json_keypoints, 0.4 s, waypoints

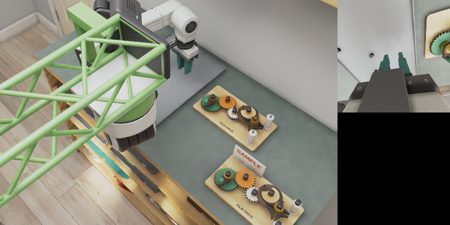R 777 224 902, 0 -1 -100, -8 -100 1, 27. Base. Camera 50 -431 1916, 42 43 -80, 70 -71 -2
{"arm": {"points": [777.4, 224.6, 1022.5, 779.0, 247.4, 902.3, 775.4, 200.6, 902.6]}, "base": [0.0, 0.0, 0.000]}

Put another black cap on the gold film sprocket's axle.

{"arm": {"points": [772.2, 316.1, 996.4, 773.1, 338.9, 876.3, 771.5, 291.9, 876.6]}, "base": [0.1, 0.0, 0.000]}
